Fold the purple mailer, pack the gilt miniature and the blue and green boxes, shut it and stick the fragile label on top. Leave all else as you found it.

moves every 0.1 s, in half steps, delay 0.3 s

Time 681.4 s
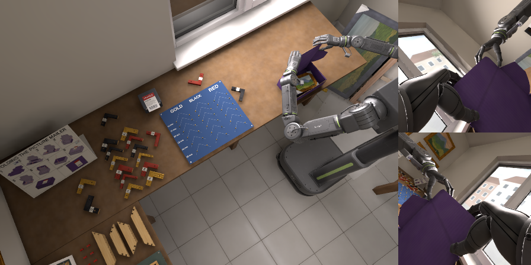C571 R673852504432573509427432503060t513503604i517576605m503576605r489576603l477578591e788834473 L638852483523573565469569434060t513496605i517424606m503424605r490424602l477425592e620837366

R523508459524458509500 L526510461517544518500
R523510460526458508500 L525512464516542519500i501501500
R521514464529462506500t499500500 L523514465519538522500t499500500
R520516467534466506500 L522514467521534526500
R518516467536468507500i501499500 L521516468522532529500
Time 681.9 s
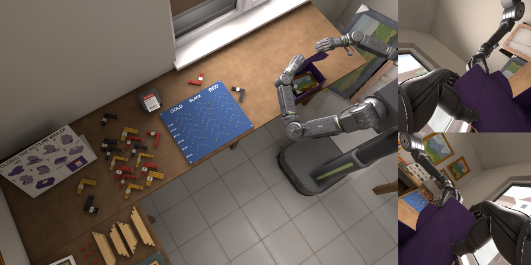C571 R676854498428569497434430472060t513503604i517576605m503576605r489576603l477578591e785838469 L642854477536569563445570454060t513497605i517424605m503424605r490424602l477424592e623840368

R519516469537470509500t497501500 L520516471525530530500
R516516473540474510500 L517516475528526531500t498500500i502501500
R515516475542478514500t496501500 L515516475530522532500t497500499
R512516479543484515500 L514516478532516531500
R511516482543488517500t495501500e512506488 L511516482535512532500t496500499
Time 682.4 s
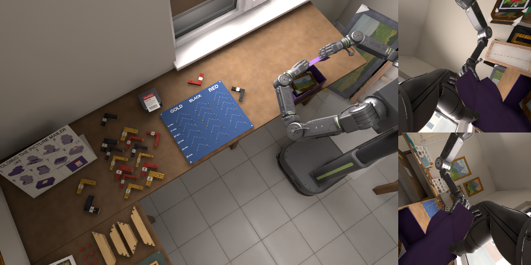C571 R680856491426567494448437442061t515502604i517576605m503576605r489576603l477578591e785839468 L646856470539567564425563480060t514497605i517424605m503424605r490424602l477424591e624840368

R508514485544492519500i502498500 L508514485537510531500i503502500
R507514490542492520500 L507514488536508530500t496500500
R504510494531494514500t495502500 L505510491525506521500
L502506495515502513500
L501502497
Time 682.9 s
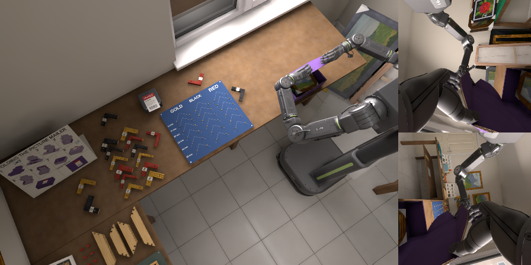C571 R682859487419558505461453421061t514502604i517576605m503576605r489576603l477578591e787840465 L649860467532558574412547501060t513497604i517424605m503424605r490424602l477424591e626842365

hold
R501498497 Lt496500500
hold
R504500498496504495500t495498500i501502500m500503500r500503500l500502499 L501500497494498496500t496503500i503498501m500497500r500497500l500496498
R508504503482510491500i501503500 L498504496483492488500t495504500e490492498
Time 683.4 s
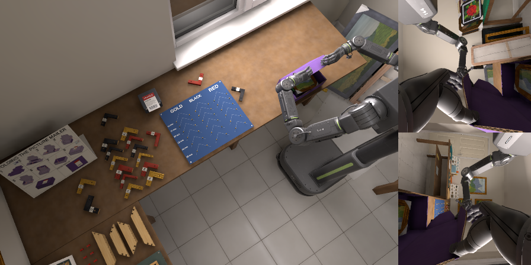C571 R682861487415552510466461414060t513503605i518575605m503576605r489576603l477578591e787841464 L649861466529552580408539508060t513497604i517424605m503424605r490424602l477424591e628843363

R511506506472516482500t495497500i501503500 L496508495472484482500i503497501
R514508507464520479500i501503500 L493510494465480477500t497503500
R515510508461520478500t501499499 L492510493464478475500t500502500i502499500
R515510508459522479500t504500500 L492510493463478473500t503500500i501501500
R515510508460524481500 L492510493466476474500t503499500
R515510504461526483500i500498501 L493510490469474472500t503499500i500504500
